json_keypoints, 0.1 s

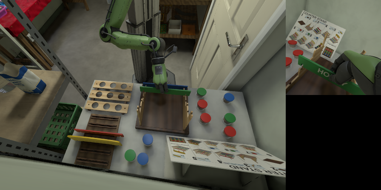R 434 -371 141, 25 3 -97, 64 -76 14, 1, tips 15 39 124, 23 55 125, 6 54 126, -10 37 59. Base. Camera 666 -700 741, -41 32 -85, 69 73 -6
{"arm": {"points": [404.1, -374.8, 257.0, 427.2, -363.3, 139.3, 440.6, -379.1, 142.3], "thumb": [15.2, 38.9, 124.4], "index": [23.4, 55.3, 125.3], "middle": [5.7, 54.3, 125.5], "ring": [-9.6, 37.3, 59.0]}, "base": [0.0, 0.0, 0.000]}

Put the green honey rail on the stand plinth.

{"arm": {"points": [404.4, -372.9, 252.8, 427.8, -361.6, 135.3, 440.6, -376.7, 138.1], "thumb": [17.3, 55.6, 118.4], "index": [21.9, 47.7, 122.5], "middle": [5.3, 46.1, 121.6], "ring": [-9.6, 37.2, 59.0]}}
